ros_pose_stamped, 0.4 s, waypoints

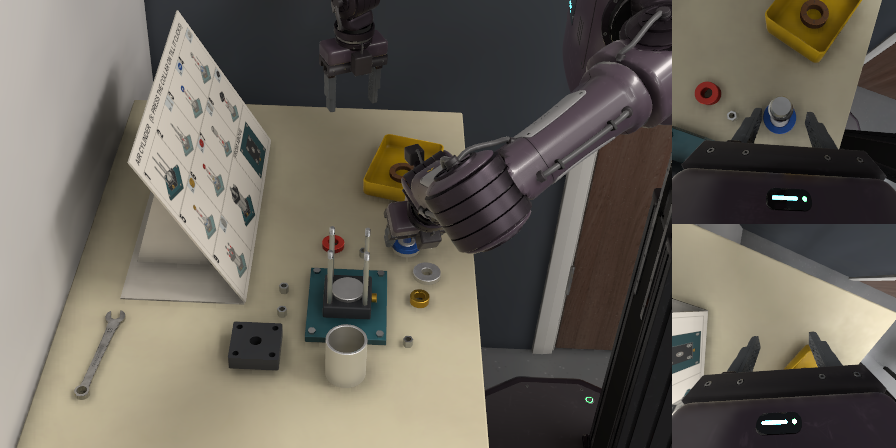R 448 -285 934, 0 0 -100, -91 -43 0, 70. L 341 19 880, 14 -51 -85, -96 -26 0, 63. Base. Camera 424 1305 1995, 2 -76 -65, -100 -4 2
right_pose: {position: {x: 0.4484, y: -0.2845, z: 0.9342}, orientation: {x: -0.844, y: 0.536, z: 0.000, w: 0.002}}
right_gripper: {position: 0.0703}
left_pose: {position: {x: 0.3412, y: 0.0194, z: 0.8797}, orientation: {x: 0.764, y: -0.583, z: 0.220, w: 0.168}}
left_gripper: {position: 0.0628}
base: {forward: 0.0000, left: 0.0000, turn_left: 0.000}

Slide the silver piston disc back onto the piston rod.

right_pose: {position: {x: 0.4481, y: -0.2844, z: 0.9344}, orientation: {x: -0.844, y: 0.536, z: 0.000, w: 0.001}}
left_pose: {position: {x: 0.3234, y: 0.0737, z: 0.9000}, orientation: {x: 0.764, y: -0.583, z: 0.220, w: 0.168}}
left_gripper: {position: 0.0598}
base: {forward: -0.0001, left: -0.0001, turn_left: 0.000}
